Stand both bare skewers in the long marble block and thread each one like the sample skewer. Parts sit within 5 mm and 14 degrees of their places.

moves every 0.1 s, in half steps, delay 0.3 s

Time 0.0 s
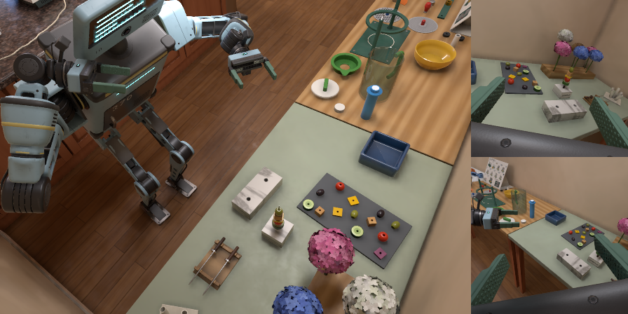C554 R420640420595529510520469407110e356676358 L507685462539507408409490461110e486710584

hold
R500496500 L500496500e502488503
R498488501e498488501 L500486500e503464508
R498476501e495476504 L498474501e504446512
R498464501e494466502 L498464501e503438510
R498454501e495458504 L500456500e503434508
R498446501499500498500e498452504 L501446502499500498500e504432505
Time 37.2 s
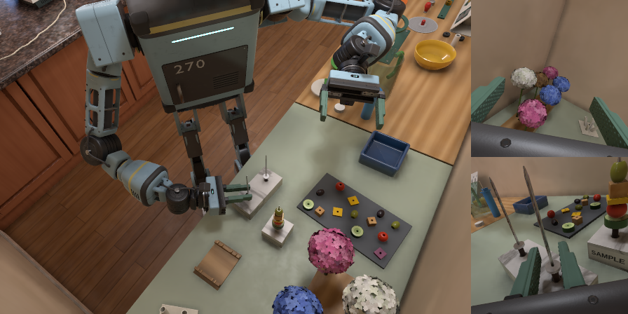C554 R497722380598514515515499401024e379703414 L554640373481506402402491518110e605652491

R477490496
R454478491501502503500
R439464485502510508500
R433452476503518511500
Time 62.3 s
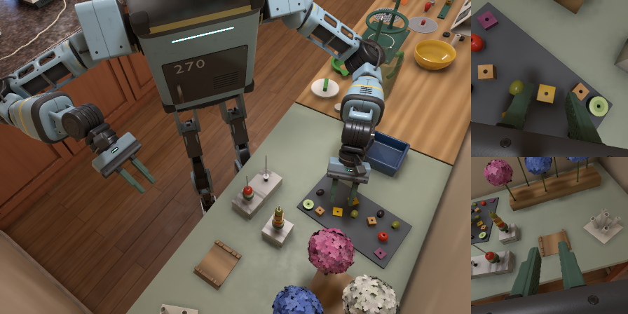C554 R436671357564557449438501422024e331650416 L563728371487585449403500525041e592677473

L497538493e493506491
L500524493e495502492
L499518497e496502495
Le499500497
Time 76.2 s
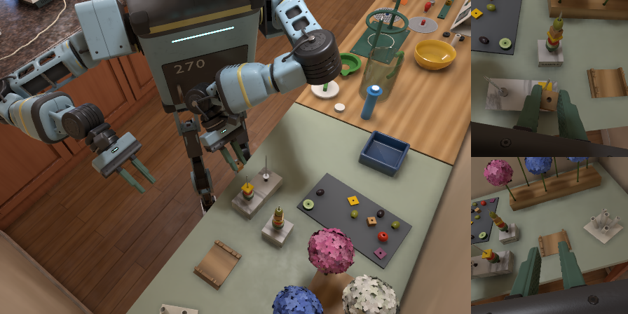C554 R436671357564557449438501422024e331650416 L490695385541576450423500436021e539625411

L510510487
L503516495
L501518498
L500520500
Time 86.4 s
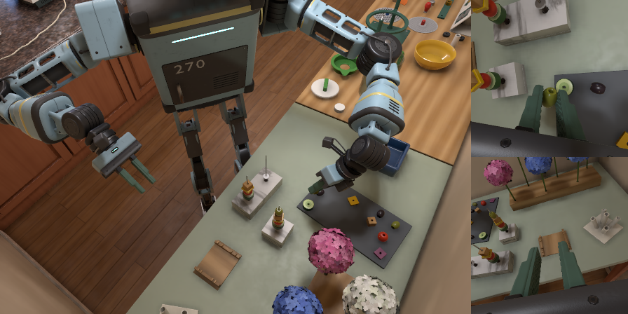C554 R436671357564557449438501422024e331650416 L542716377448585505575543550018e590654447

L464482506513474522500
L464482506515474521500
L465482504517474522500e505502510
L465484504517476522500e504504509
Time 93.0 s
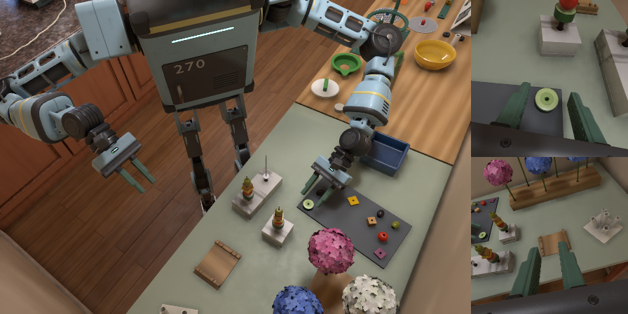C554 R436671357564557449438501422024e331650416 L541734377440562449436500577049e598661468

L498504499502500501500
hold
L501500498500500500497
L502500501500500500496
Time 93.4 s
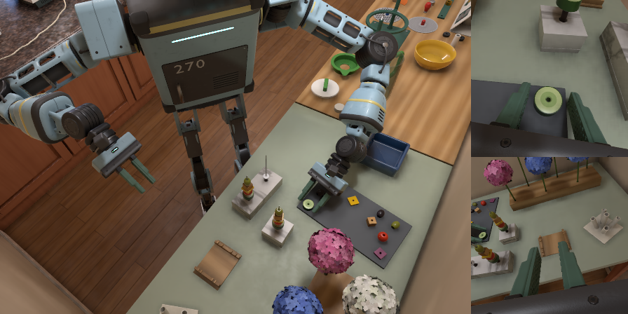C554 R436671357564557449438501422024e331650416 L539739376440562449436500576049e596665466

L502500501500500500497
L500500500
L500500500500500500497
hold
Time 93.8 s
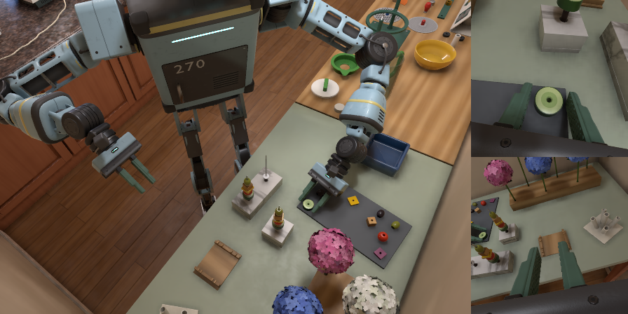C554 R436671357564557449438501422024e331650416 L539739376440562450436499577045e596665466

L500500500500500500497
hold
L500500500500500500497
hold
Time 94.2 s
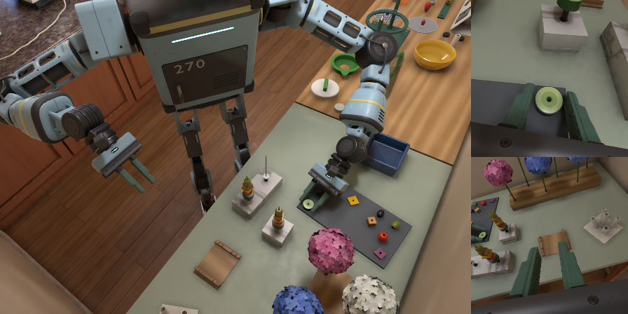C554 R436671357564557449438501422024e331650416 L540739376440562450436500577040e596665466

L500500500500500500497
hold
hold
hold
L500478500
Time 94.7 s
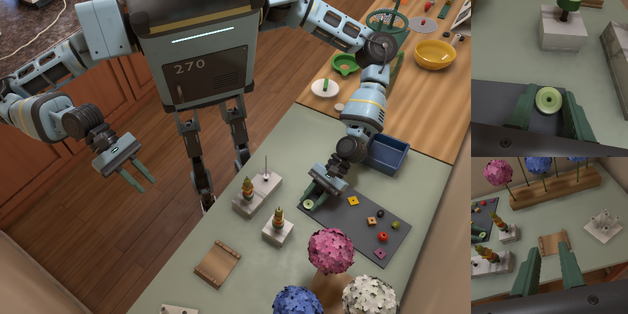C554 R436671357564557449438501422024e331650416 L540739376440562450436500577033e596665466

L499454502
L494440506500504500500
L486438515501508503500
L471434529500516507500
L459430545499524509500e514472520
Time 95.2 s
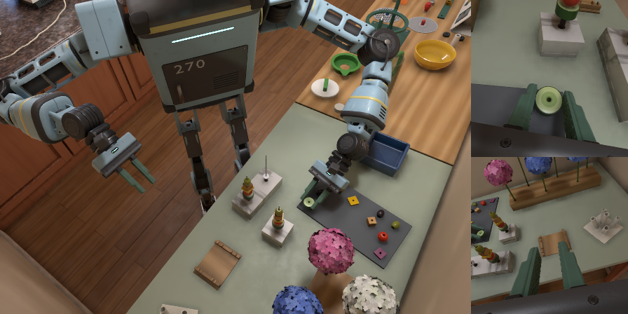C554 R436671357564557449438501422024e331650416 L540734376440562449436500576032e597662466

L452428553494524506500
L451426555487522502500
L451430555489520498500
L453432551496518495500
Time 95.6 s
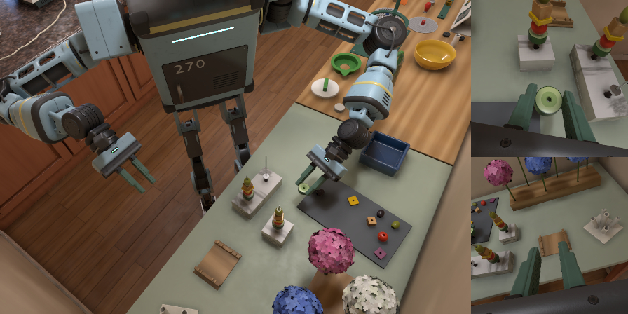C554 R436671357564557449438501422024e331650416 L534720382432559457445497583032e600655470

L458440547503516495500
L466452541508516495500
L477468531507512497500
L486478520505508499500
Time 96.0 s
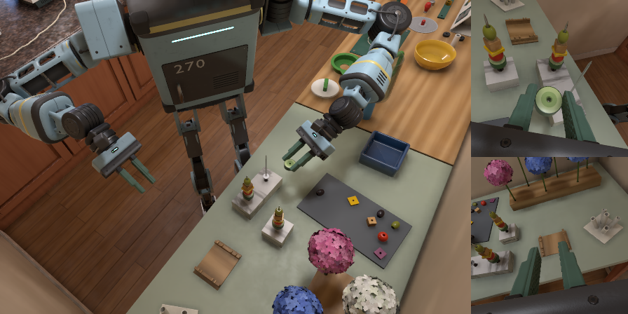C554 R436671357564557449438501422024e331650416 L523704394427558463458504590032e603648476

L492490509
hold
hold
hold
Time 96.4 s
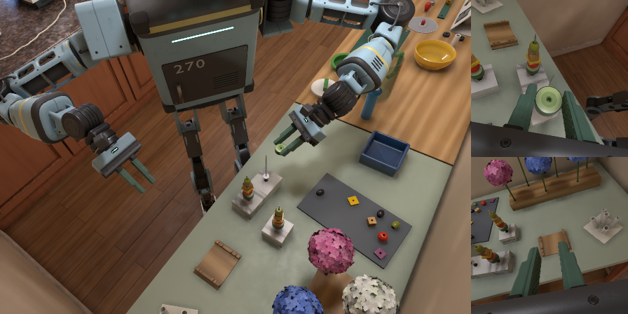C554 R436671357564557449438501422024e331650416 L518696400426561473466500594032e604644476

L482496491
L465494484e492494463
L459496483499502502500e491494460
L464498483
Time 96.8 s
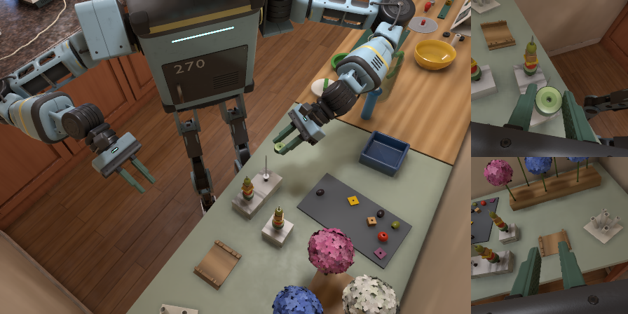C554 R436671357564557449438501422024e331650416 L517696401426561473466500594032e604644476

L474502489
L484508495
L492514498
L498518499
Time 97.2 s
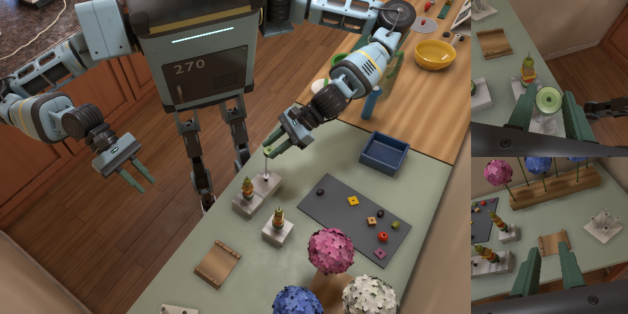C554 R436671357564557449438501422024e331650416 L509695397425560474467500594032e602643467

L500520500
L500524500
L500534500
L500548500
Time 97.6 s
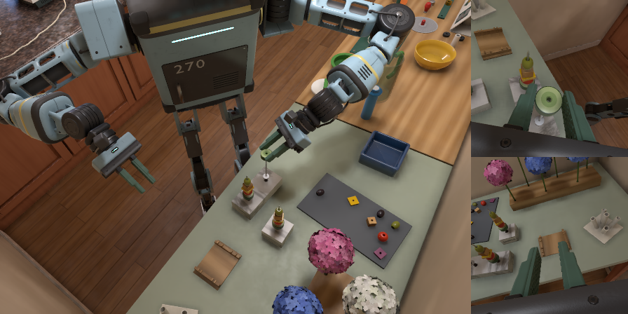C554 R436671357564557449438501422024e331650416 L507698396425560474467500594032e601644465

L499562502
L501574503
L502574501
L500564500
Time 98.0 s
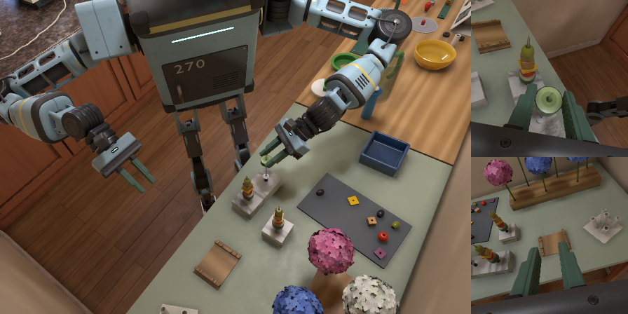C554 R436671357564557449438501422024e331650416 L507707396425560474467500594032e600648464

L500546500
L499530502500498500514e494510494
L499514502
L500504500500500500500
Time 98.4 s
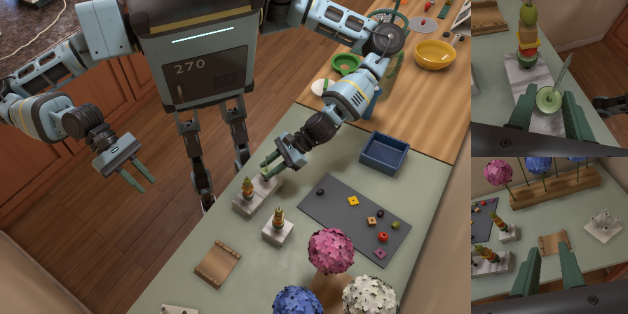C554 R436671357564557449438501422024e331650416 L507722397425560474467500594032e598657463

hold
hold
hold
L524492507
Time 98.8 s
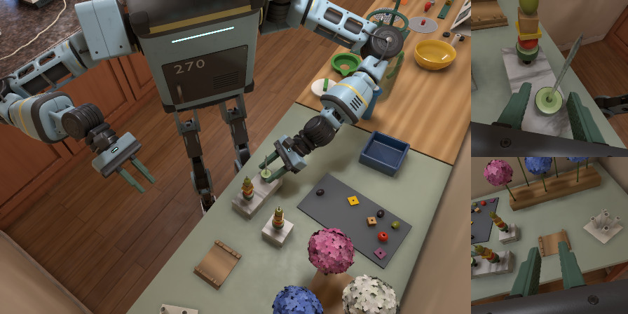C554 R436671357564557449438501422024e331650416 L507725397425560473467500594046e597658462

L548484513501498498500
L566488502497492493500
L576498485495486490497
L583508463492478486500
L584514445490472485497
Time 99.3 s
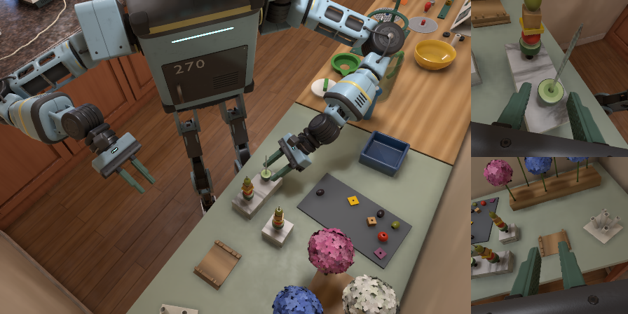C554 R436671357565557449438501422024e331650416 L512723398425561473466500594046e599657467

L587514440491468492500
L593510439491466499500
L594504440493468508500
L593500442495468513500
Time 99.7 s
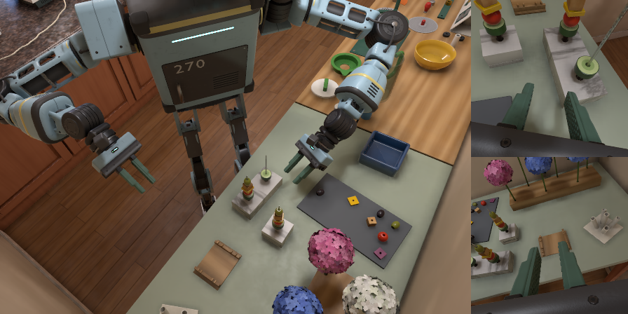C554 R436671357564557449438501422024e331650416 L530724391437565459453509588040e602653473

L594498444495468516500
L593498442495468516500
L593500442499468513500
L593500442500470512500e492512479
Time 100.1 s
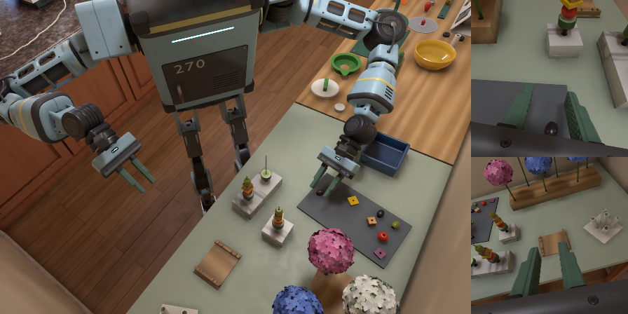C554 R436671357564557449438501422024e331650416 L550726378446560441432510573040e601657476

L593502439500470507500e489508468
L590504440502470504500
L580504445504474500500
L567506454505480499500
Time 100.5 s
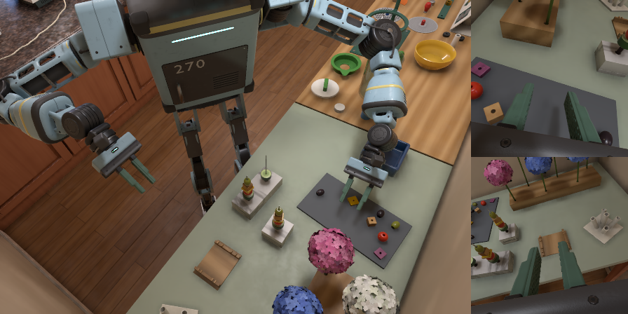C554 R436671357564557449438501422024e331650416 L571726366455554429416503555040e599662475

L548504466505486499500
L531502479503490499500
L515502490
hold
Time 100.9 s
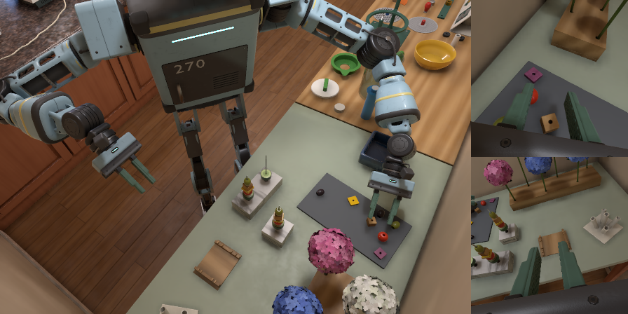C554 R436671357564557449438501422024e331650416 L588727354468556423408500538040e596663466

hold
hold
L495520492
L492542486
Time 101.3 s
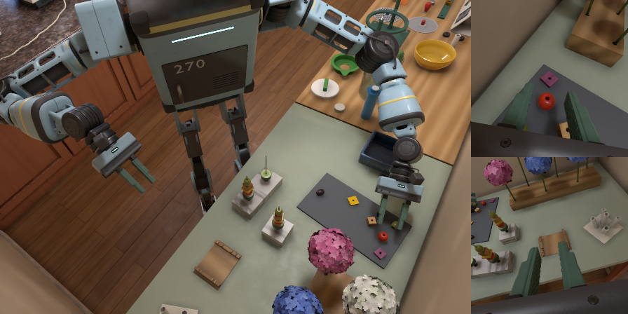C554 R436671357564557449438501422024e331650416 L592727351472557423406500534040e595664463

L490550485
L495540485
L496530488
L497522493
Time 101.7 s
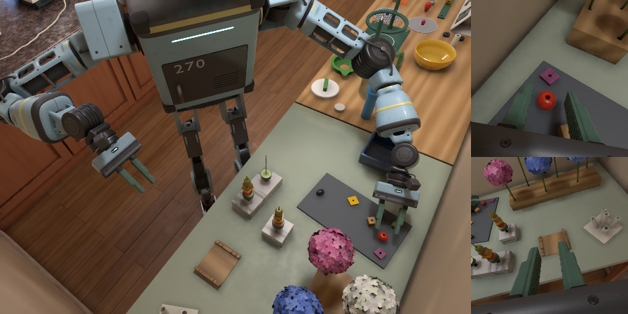C554 R436671357564557449438501422024e331650416 L591733349472557423406500534040e592667461

L499510497
hold
L500500500
L500500500501498498497
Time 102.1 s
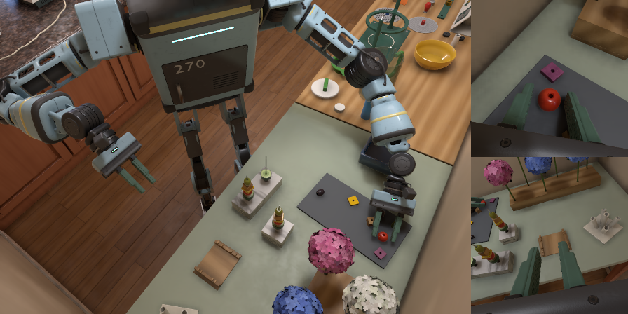C554 R436671357564557449438501422024e331650416 L590739347472557423406500534040e587673456

hold
L500500500500500500497
hold
L500500500500500500497
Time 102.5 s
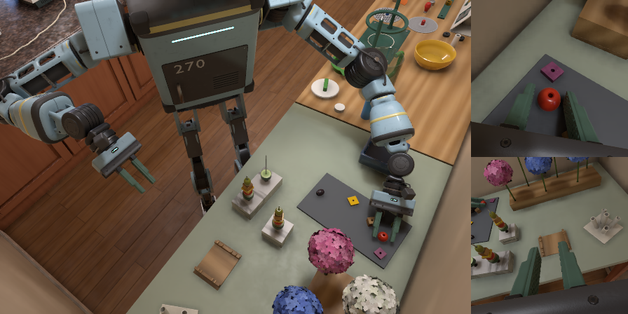C554 R436671357564557449438501422024e331650416 L590739347473557423406500533037e587673456

hold
L500500500500500500497
hold
L498500499500500500497
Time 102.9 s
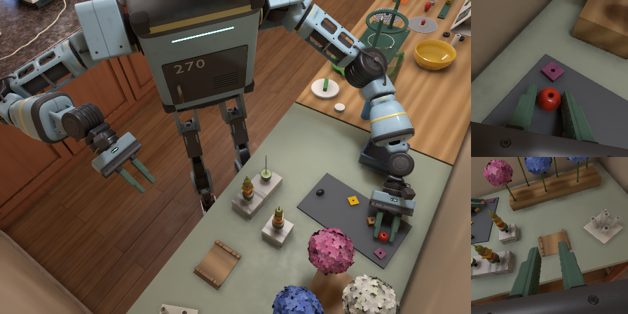C554 R436671357564557449438501422024e331650416 L590739347473557423406500533031e587673456

hold
hold
L500500500500500500497
hold
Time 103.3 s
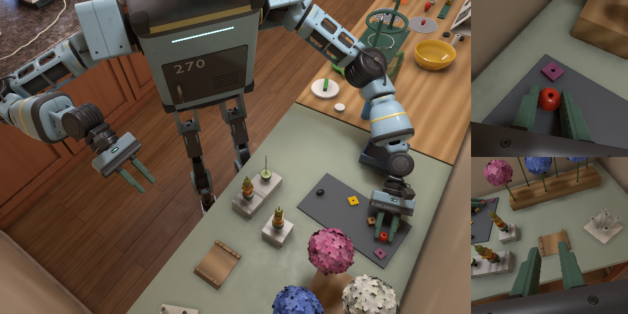C554 R436671357564557449438501422024e331650416 L590739347473557423406500533026e587673456

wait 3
L500476500
L499454502
L490442508500504500500
L474446520499510502500
L453452535499520502500e531464535
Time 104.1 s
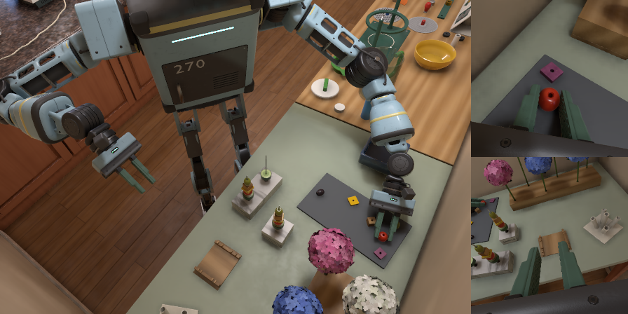C554 R436671357564557449438501422024e331650416 L590737347473557423406500533025e589671457

L434460549499528502500e530468539
L422462556497530501500e525476543
L417466560496532502500e520482545
L418460558492532502500
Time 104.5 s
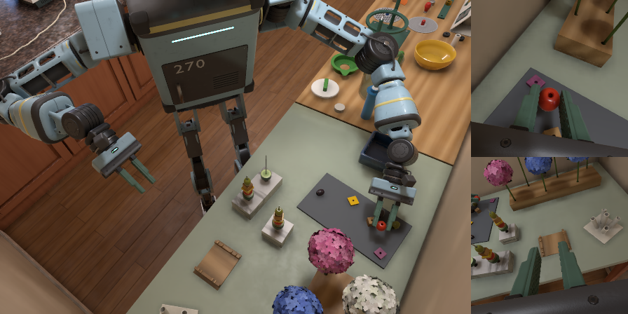C554 R436671357564557449438501422024e331650416 L585726351467556425409500541025e595663463

L417464560492530502500
L418462558489528503500
L419462557486528503500
L420464559489528503500
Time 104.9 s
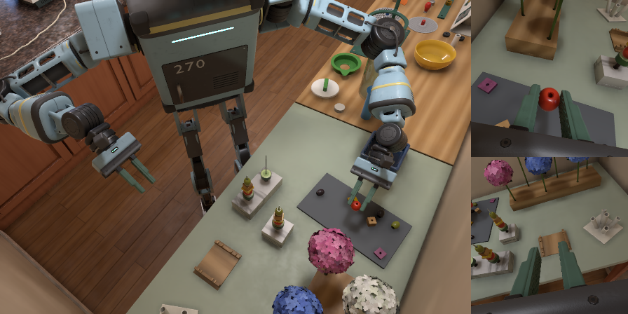C554 R436671357564557449438501422024e331650416 L567717364450554432420501560025e600658472

L420462559492526502500
L420464559497526498500
L422466560502528497500
L422466560508528495500e507472497
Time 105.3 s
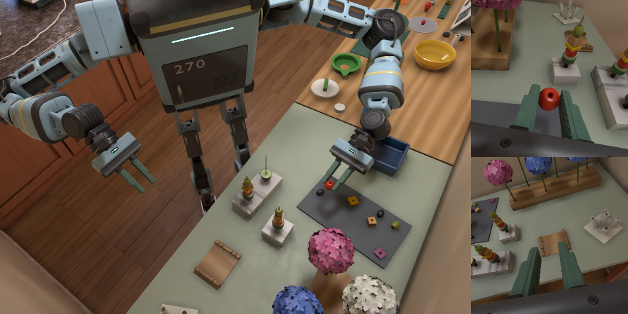C554 R436671357564557449438501422024e331650416 L550709377436547440434506575025e602657481

L425468560510528495500e504472489
L435472554511524493500
L444478546511520493500
L460486532509516496500
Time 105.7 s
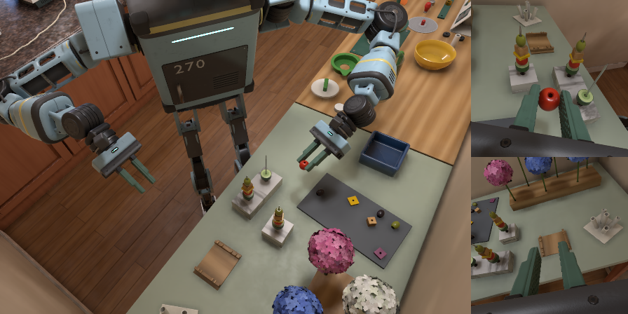C554 R436671357564557449438501422024e331650416 L532701390426549454451507587025e604652483

L476490521507510497500
L489496510
hold
L500500500
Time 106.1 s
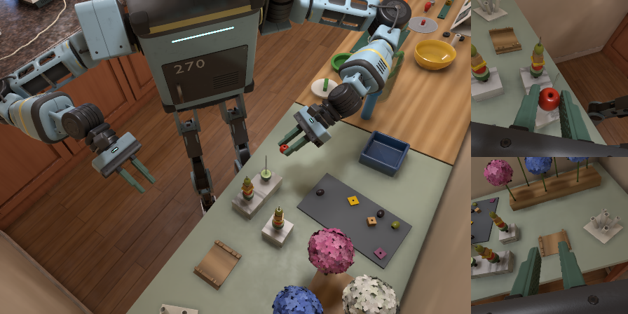C554 R436671357564557449438501422024e331650416 L520696400423556470465502594025e604648480

hold
L497498498
L478496494
L461494488503502499500
L454496484
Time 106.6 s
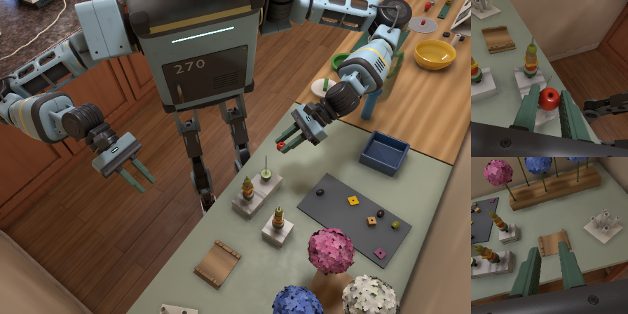C554 R436671357564557449438501422024e331650416 L519696401423557472466501594025e604648479

L458498484501500498500
L471502490
L484510495
L494518499
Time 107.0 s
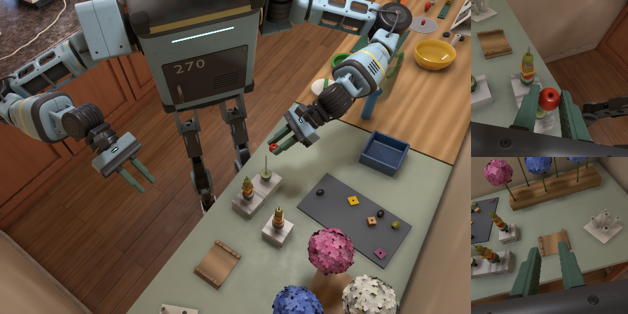C554 R436671357564557449438501422024e331650416 L512695399423557473467499594025e602649473

L498520499
L500524500
L500530500e498506496
L500546500
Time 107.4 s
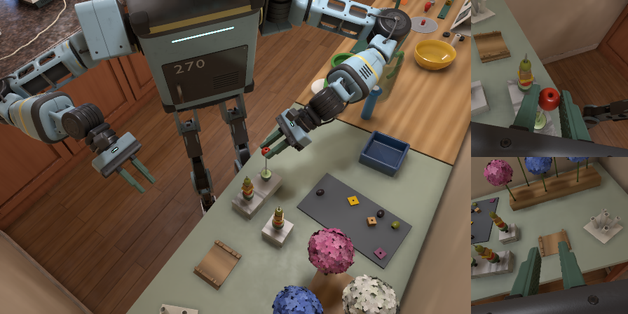C554 R436671357564557449438501422024e331650416 L507697397423558473467500594025e601650468

L500562500
L500574500
L500572500
L500556500
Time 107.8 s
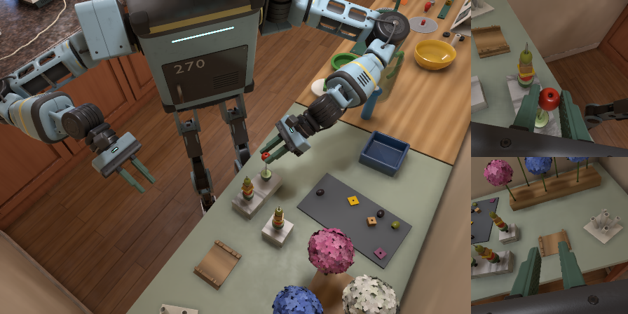C554 R436671357564557449438501422024e331650416 L507704397423558473467500594025e600653467

L500536500500500500514
L500516500
hold
hold
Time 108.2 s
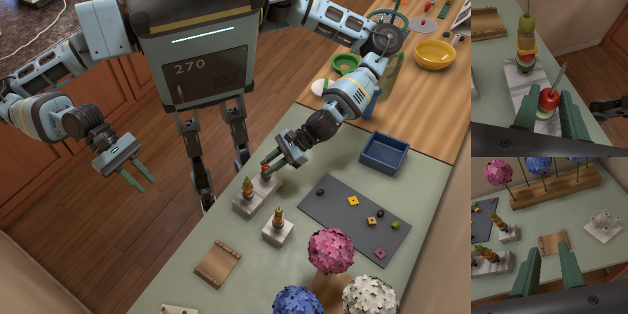C554 R436671357564557449438501422024e331650416 L507719397423558473467500594025e598660467

hold
hold
L524494507
L548488510
L567488505499498497500
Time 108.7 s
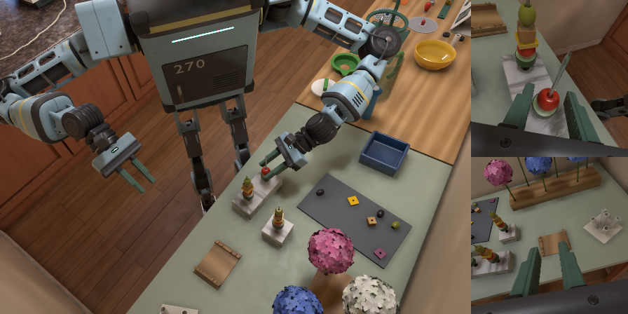C554 R436671357564557449438501422024e331650416 L507721397423558474467500595039e597662467

L580496494500498493500
L592506478500498488500e512478519
L598512468499498486500
L599516466503500483500
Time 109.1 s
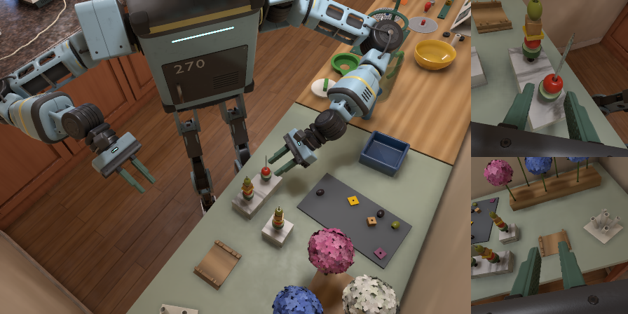C554 R436671357565557449438501422024e331650416 L516719399424558473467500594039e600659473

L599516466507504481500
L599516466511506478500
L601516467512506477500
L599518466511506478500
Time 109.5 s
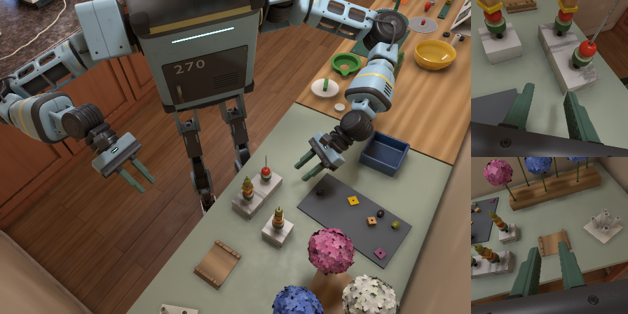C554 R436671357564557449438501422024e331650416 L537721393430566473466503594039e602656475

L598516468507506481500e488492458
L586514472506508483500
L573510476504506486500
L551510484503504490500
